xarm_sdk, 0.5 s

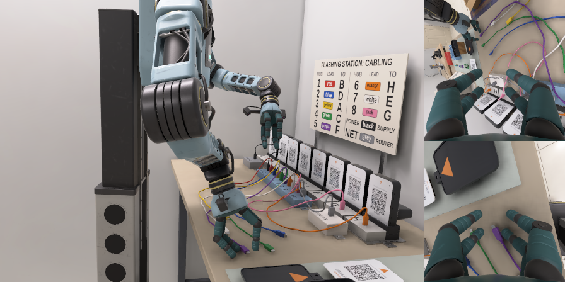R 222 -231 25, 37 -26 -89, -92 7 -40, 39, tips 19 -27 131, 19 27 131, -19 21 129, -19 -27 131. L 327 118 214, -1 -71 -71, 0 71 -71, 38, tips 19 27 131, 19 -27 131, -19 -27 131, -19 28 131. Base. Camera 148 -995 407, -1 98 -18, 100 2 3
right.set_servo_cartesian([221.7, -230.8, 24.9, -156.1, -12.0, -99.8])
right.set_gripper_position(293)
right.move_thumb(18.6, -27.4, 131.5)
right.move_index(18.6, 27.4, 131.2)
right.move_middle(-18.6, 20.6, 129.1)
right.move_ring(-18.6, -26.8, 131.1)
left.set_servo_cartesian([327.2, 118.3, 214.5, -135.0, -0.2, 179.7])
left.set_gripper_position(291)
left.move_thumb(18.8, 27.3, 131.1)
left.move_index(18.6, -27.1, 131.3)
left.move_middle(-18.6, -27.3, 131.3)
left.move_ring(-18.6, 27.6, 131.2)
base.move(0.0, 0.0, 0.0)

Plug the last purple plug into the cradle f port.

right.set_servo_cartesian([222.0, -230.4, 36.8, -158.0, -12.6, -97.9])
right.move_thumb(18.6, -28.1, 131.4)
right.move_index(18.6, 27.5, 131.1)
right.move_middle(-18.6, 47.1, 131.9)
right.move_ring(-18.6, -27.1, 131.1)
left.set_servo_cartesian([327.1, 118.1, 214.6, -135.0, -0.2, 179.7])
left.set_gripper_position(298)
left.move_thumb(18.8, 27.9, 131.4)
left.move_index(18.6, -27.5, 131.4)
left.move_middle(-18.6, -27.7, 131.7)
left.move_ring(-18.6, 27.5, 131.6)
base.move(0.1, 0.1, 0.0)
